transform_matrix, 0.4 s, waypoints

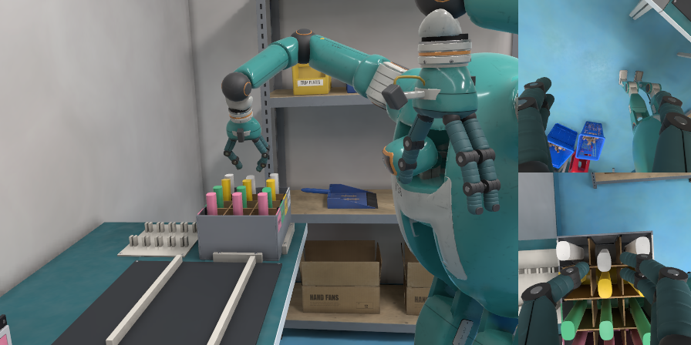R 342 -460 190, -20 -35 -92, -87 50 0, 38, tips 0 -28 145, 12 27 146, -12 27 147. L 359 357 316, 0 0 -100, 0 -100 0, 126, tips 0 75 145, 12 -74 147, -12 -74 147. Base. Camera 785 900 497, -32 -92 -23, -94 34 -5
right matrix: -0.457 -0.866 -0.205 0.342 -0.793 0.501 -0.348 -0.460 0.403 0.003 -0.915 0.190; gripper: 0.038; thumb: 0.000 -0.028 0.145; index: 0.012 0.027 0.146; middle: -0.012 0.027 0.147
left matrix: 1.000 0.000 0.001 0.359 0.000 -1.000 -0.002 0.357 0.001 0.002 -1.000 0.316; gripper: 0.126; thumb: 0.000 0.075 0.145; index: 0.012 -0.074 0.147; middle: -0.012 -0.074 0.147
base: 0.000 0.000 0.000

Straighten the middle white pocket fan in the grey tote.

right matrix: -0.458 -0.866 -0.203 0.339 -0.789 0.501 -0.355 -0.467 0.409 -0.003 -0.913 0.144; gripper: 0.039; thumb: 0.000 -0.029 0.145; middle: -0.012 0.028 0.147
